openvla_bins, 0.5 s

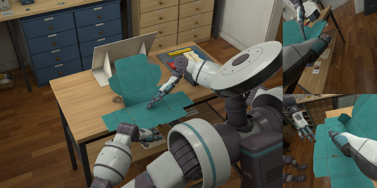R 168 69 1861, 23 97 6, -97 22 10, 35, tips 73 128 92, 37 177 120, 7 190 126. L 20 290 1704, 2 78 62, -50 55 -67, 35, tips 73 -128 92, 37 -177 120, 6 -189 126. Base. Camera 2101, -2 -78 -62

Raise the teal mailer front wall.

128 128 128 128 128 128 44 128 128 128 128 128 128 128 128 128 118 76 118 128 128 128 74 128 128 128 128 128 128 128 128 128 128 128 128
